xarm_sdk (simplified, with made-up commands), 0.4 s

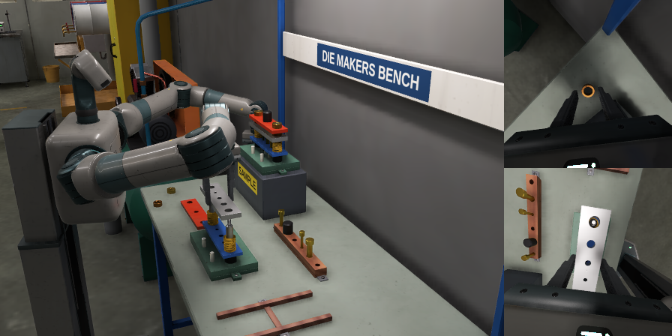R 438 -141 196, 0 0 -100, -97 -24 0, 60. L 635 485 39, 0 0 -100, 93 -37 0, 49. Base. Camera 394 -1531 832, 10 93 -36, 99 -11 -2
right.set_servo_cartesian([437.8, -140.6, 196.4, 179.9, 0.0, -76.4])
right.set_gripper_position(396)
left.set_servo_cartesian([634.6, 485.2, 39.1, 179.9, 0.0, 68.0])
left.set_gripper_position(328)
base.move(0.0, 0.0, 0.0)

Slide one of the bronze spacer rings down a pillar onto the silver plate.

right.set_servo_cartesian([437.1, -141.9, 182.8, 179.9, 0.1, -76.4])
right.set_gripper_position(328)
left.set_servo_cartesian([634.4, 486.1, 21.5, 179.9, 0.0, 68.0])
base.move(-0.2, 0.0, 0.0)
